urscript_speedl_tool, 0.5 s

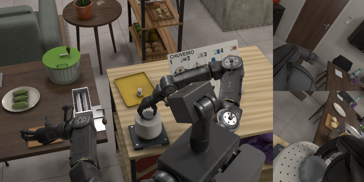R 17 1256 1242, 2 100 1, -100 2 -3, 43, tips 8 11 104, 21 66 105, 6 68 105, -9 35 47, -18 35 42. L -378 910 863, -62 30 73, 74 -9 66, 81, tips 13 11 103, 20 -89 104, 5 -89 105, -8 -34 56, -18 -33 50. Base. Camera 1412, -2 66 75, 100 3 0

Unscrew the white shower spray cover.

speedl(in_tool([0.000, 0.001, -0.001, -0.01, -0.02, -1.94]), a=5) # right
rq_move(167) # right
set_thumb([0.004, 0.010, -0.006]) # right
set_index([-0.001, -0.006, -0.002]) # right
set_middle([-0.001, -0.004, -0.002]) # right
set_ring([0.001, 0.002, -0.001]) # right
set_little([0.000, 0.000, 0.000]) # right
speedl(in_tool([0.000, -0.001, 0.000, 0.00, 0.00, 0.00]), a=5) # left
rq_move(0) # left
set_thumb([0.000, 0.000, 0.000]) # left
set_index([0.000, 0.000, 0.000]) # left
set_middle([0.000, 0.000, 0.000]) # left
set_ring([0.000, 0.000, 0.000]) # left
set_little([0.000, 0.000, 0.000]) # left
set_base([0.000, 0.000, -0.002])
